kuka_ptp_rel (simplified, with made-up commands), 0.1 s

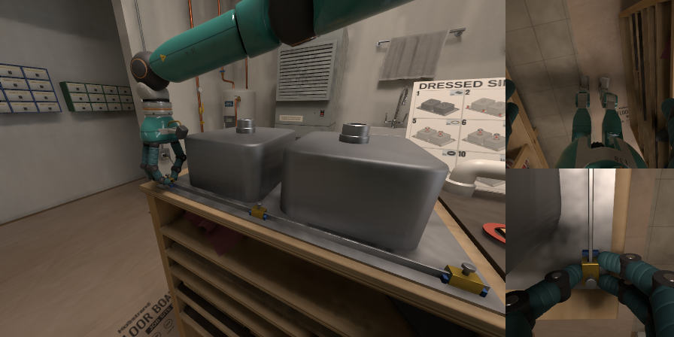R joints 99 46 -93 62 -75 74 107, 603 -206 28, 0 1 -100, -29 96 1, 12, tips 0 -14 145, 12 15 146, -12 15 146. L joints 122 46 -66 77 -68 110 -25, 468 71 349, 0 0 -100, 0 -100 0, 126, tips 0 75 145, 12 -74 147, -12 -74 147. Torso joints 466. Base. Head -46 20. Camera 172 -67 196, 65 -67 -34, -72 -70 0

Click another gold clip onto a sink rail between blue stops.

R: PTP_REL {A1 -0.31, A2 -0.22, A3 -0.05, A4 -0.24, A5 -0.10, A6 -0.28, A7 -0.08}
R: GRIP(0.0)
R: SET_thumb({thumb_x 0.0, thumb_y 5.1, thumb_z -3.0})
R: SET_index({index_x 0.0, index_y -4.0, index_z -2.0})
R: SET_middle({middle_x 0.0, middle_y -4.6, middle_z -2.0})
L: PTP_REL {A1 -0.01, A2 -0.03, A3 -0.01, A4 -0.08, A5 -0.02, A6 0.01, A7 -0.06}
